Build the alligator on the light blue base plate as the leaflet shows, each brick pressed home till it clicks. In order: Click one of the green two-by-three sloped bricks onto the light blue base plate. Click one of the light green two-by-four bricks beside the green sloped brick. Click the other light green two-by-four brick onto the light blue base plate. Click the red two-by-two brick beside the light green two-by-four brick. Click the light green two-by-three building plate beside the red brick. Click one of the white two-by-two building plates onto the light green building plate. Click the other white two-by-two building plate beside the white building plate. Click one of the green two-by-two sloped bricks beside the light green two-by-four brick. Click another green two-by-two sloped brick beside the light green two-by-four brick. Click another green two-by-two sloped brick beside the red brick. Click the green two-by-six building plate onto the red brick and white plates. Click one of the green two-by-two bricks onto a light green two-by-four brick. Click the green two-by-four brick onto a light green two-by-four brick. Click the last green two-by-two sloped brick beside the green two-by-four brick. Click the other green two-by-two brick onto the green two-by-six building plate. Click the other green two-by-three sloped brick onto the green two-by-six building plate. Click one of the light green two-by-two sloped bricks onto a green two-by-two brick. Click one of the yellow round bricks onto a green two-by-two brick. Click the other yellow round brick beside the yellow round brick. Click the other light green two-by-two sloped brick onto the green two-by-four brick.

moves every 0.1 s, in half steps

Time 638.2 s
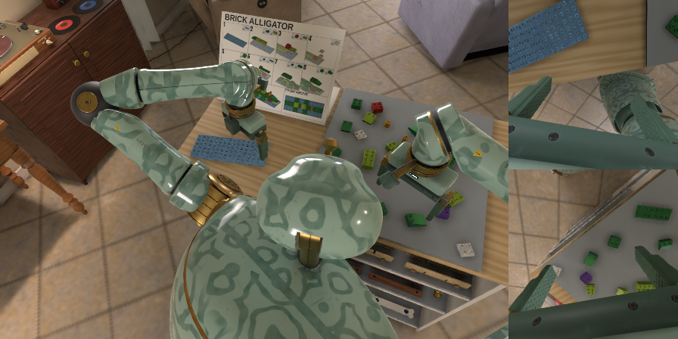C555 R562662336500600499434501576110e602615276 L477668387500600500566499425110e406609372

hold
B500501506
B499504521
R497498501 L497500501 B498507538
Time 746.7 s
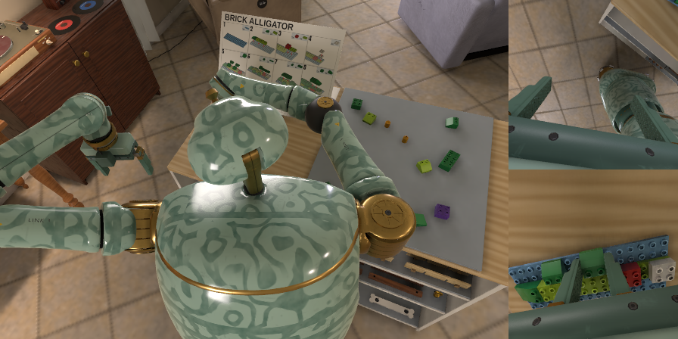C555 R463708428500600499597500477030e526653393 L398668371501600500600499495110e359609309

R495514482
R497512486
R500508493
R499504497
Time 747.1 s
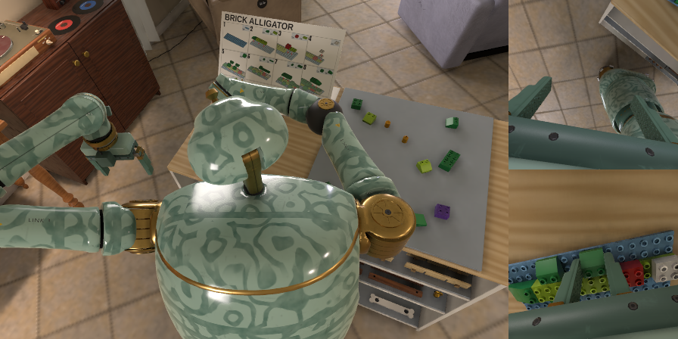C555 R462710426500600500597500477030e526654393 L398668371501600500600499495110e359609309

hold
R498504499
R500508500
R501514498
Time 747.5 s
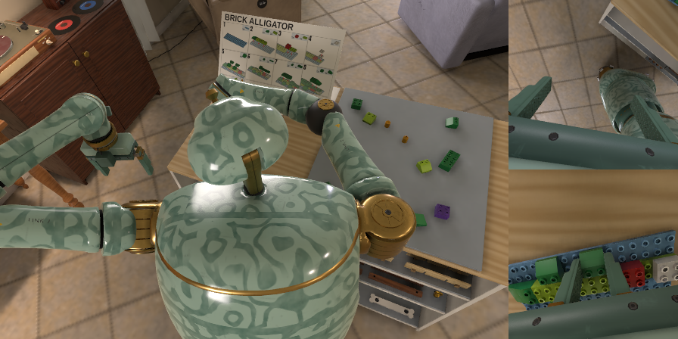C555 R462711426500600500597500477030e526655393 L398668371501600500600500495110e359609309

R501520498
R501518498
R501516498498500499500
hold
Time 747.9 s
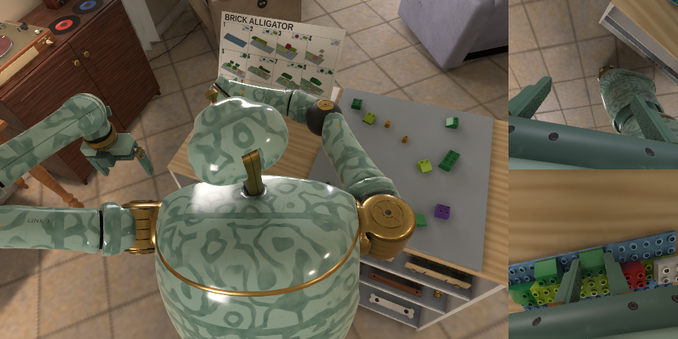C555 R462711426501600500597499477030e526655393 L398668371501600500600499495110e359609309

hold
R501510498
R501504498497500501510
hold
R500502500
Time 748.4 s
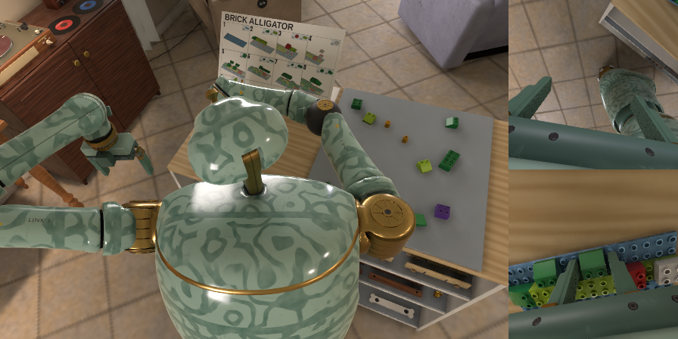C555 R462712426501600499597499477040e526655393 L398668371501600500600499495110e359610309

hold
hold
hold
R501476498
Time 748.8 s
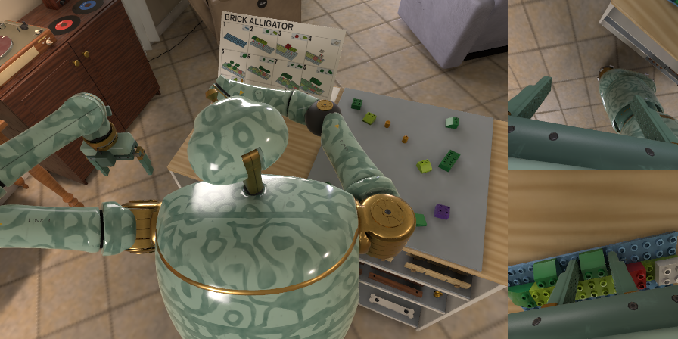C555 R462712426500600499597499477040e526655393 L398668371500600500600500495110e359609309

R507454497502502501500
R538450494502512501500
R572462494500522500500
R597476494500528500500
